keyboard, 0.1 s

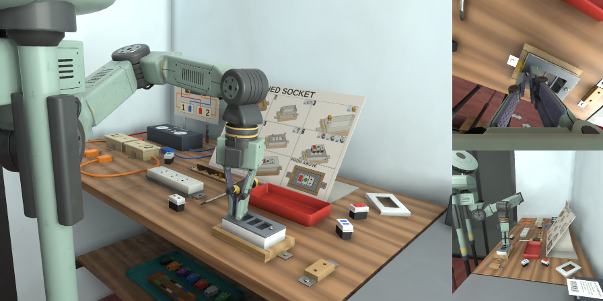R 36 324 738, -1 100 0, 94 0 -35, 7. Base. Camera 384, 1 27 96, 100 -4 0

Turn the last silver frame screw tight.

> a1 w1 e12 x7
